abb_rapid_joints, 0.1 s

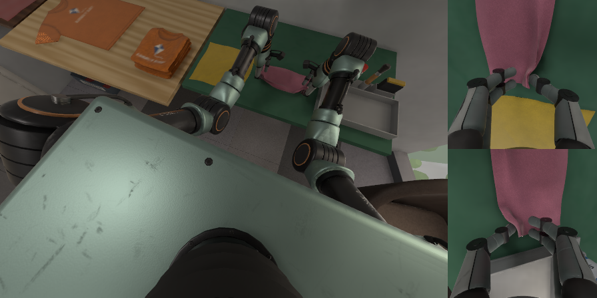R joints 41 -13 71 -4 -97 5, 663 -100 33, 26 14 -96, 97 1 26, 20, tips 0 -19 145, 12 18 146, -12 18 146. L joints 41 -14 71 -4 -97 6, 662 100 31, 25 -13 -96, -97 -1 -25, 20, tips 0 20 145, 12 -18 146, -12 -18 146. Torso joints 631. Base. Camera 102 22 563, 28 14 -95, 43 -90 0
T_ROB_R: MoveAbsJ [41.2,-13.4,70.9,-4.0,-96.6,5.0], vmax, fine, tool0;
T_ROB_R: g_MoveTo 19.7;
T_ROB_R: Set_thumb [0.0,-19.1,145.1];
T_ROB_R: Set_index [11.5,17.7,146.5];
T_ROB_R: Set_middle [-11.5,17.7,146.4];
T_ROB_L: MoveAbsJ [41.1,-13.5,70.9,-4.4,-96.7,5.9], vmax, fine, tool0;
T_ROB_L: g_MoveTo 20.1;
T_ROB_L: Set_thumb [0.0,19.5,144.9];
T_ROB_L: Set_index [11.5,-17.7,146.2];
T_ROB_L: Set_middle [-11.5,-17.7,146.3];
Set_torso [631.1];
Set_base [0.0,0.0,0.0];

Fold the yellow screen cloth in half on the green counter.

T_ROB_R: MoveAbsJ [41.2,-13.4,70.9,-4.1,-96.7,5.0], vmax, fine, tool0;
T_ROB_R: g_MoveTo 23.9;
T_ROB_R: Set_thumb [0.0,-22.5,145.3];
T_ROB_R: Set_index [11.5,21.5,146.6];
T_ROB_R: Set_middle [-11.5,21.5,146.9];
T_ROB_L: MoveAbsJ [41.2,-13.6,70.9,-4.5,-96.8,5.9], vmax, fine, tool0;
T_ROB_L: g_MoveTo 24.5;
T_ROB_L: Set_thumb [0.0,22.8,145.3];
T_ROB_L: Set_index [11.5,-21.7,146.6];
T_ROB_L: Set_middle [-11.5,-21.6,146.8];
Set_base [0.2,0.0,0.0];
